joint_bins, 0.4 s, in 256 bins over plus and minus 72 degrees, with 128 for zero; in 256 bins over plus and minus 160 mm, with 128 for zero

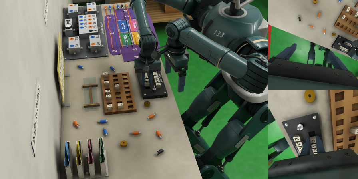R joints 113 25 -119 117 -79 65 4, 370 -78 34, 0 -1 -100, 98 -18 0, 19. L joints 129 49 -101 115 -59 97 -115, 360 188 239, 0 0 -100, 0 -100 0, 110. Torso joints 289. Base. Camera 830 1209 1083, -23 -75 -62, -95 31 -2

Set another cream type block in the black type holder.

128 128 128 128 128 128 128 74 128 128 128 128 128 128 128 255 128 128 128 128
